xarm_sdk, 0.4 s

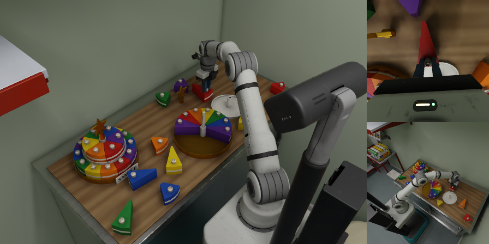R 622 -358 978, 0 0 -100, 0 -100 0, 18. Base. Camera -180 646 1941, 51 -53 -68, -72 -69 0
arm.set_servo_cartesian([622.2, -357.7, 977.9, 179.7, 0.2, 0.3])
arm.set_gripper_position(139)
base.move(0.0, 0.0, 0.0)

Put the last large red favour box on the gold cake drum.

arm.set_servo_cartesian([578.4, -333.2, 1040.0, 179.7, 0.2, 0.3])
arm.set_gripper_position(114)
